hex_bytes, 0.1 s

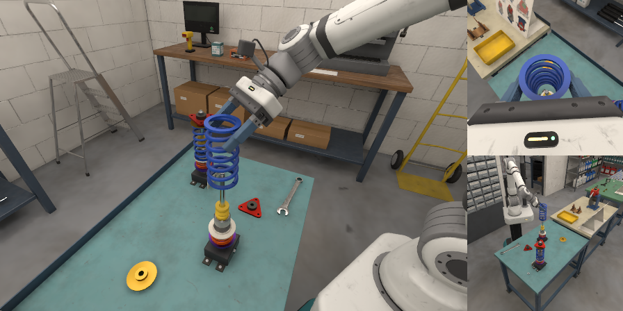R -18 234 391, -67 67 -31, -44 -2 90, 74. Camera 652, 2 59 81, 100 -3 0

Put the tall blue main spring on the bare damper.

72C7F48C280080080069E
